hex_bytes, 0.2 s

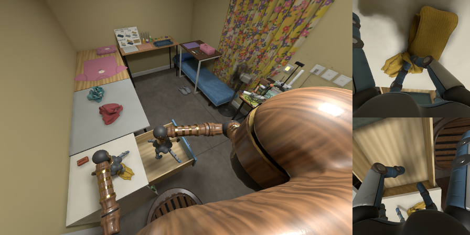R -92 864 347, 0 100 0, -55 0 -84, 54, tips 0 -37 179, 140 0 163, 0 37 179, -146 0 157. L -430 951 237, 1 100 0, -97 1 23, 2, tips 0 9 179, 141 0 161, 1 -12 180, -141 0 162. Base. Camera 1753, 0 79 62, 100 0 0

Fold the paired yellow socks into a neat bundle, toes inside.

800800800800800800B948008008008008008008008008008008008008048047EF800800800FFF8008008007C680082F80080080083780082C800800800
